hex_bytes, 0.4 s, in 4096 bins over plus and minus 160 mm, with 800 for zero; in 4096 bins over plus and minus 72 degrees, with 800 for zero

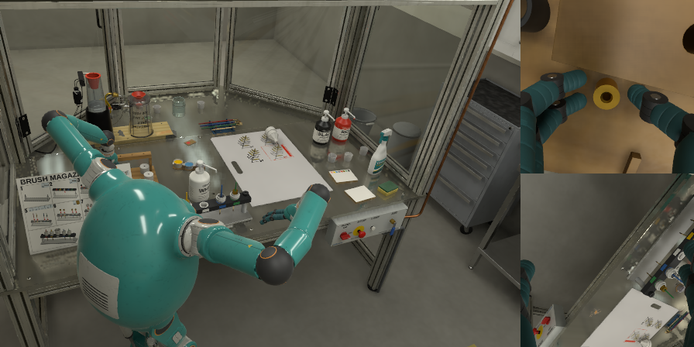R 180 990 1054, -31 91 26, -86 -39 34, 126, tips 0 -75 146, 12 74 147, -12 74 147. L -593 1295 1673, -8 99 12, 84 0 54, 36, tips 0 27 145, 12 -26 147, -12 -26 147. Base. Camera 1334, 6 58 81, 99 -11 0

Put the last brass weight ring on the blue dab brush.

8008008008008008000008008008008008008008008008007D58098017F079F801B74800800800800800800800800800800800800
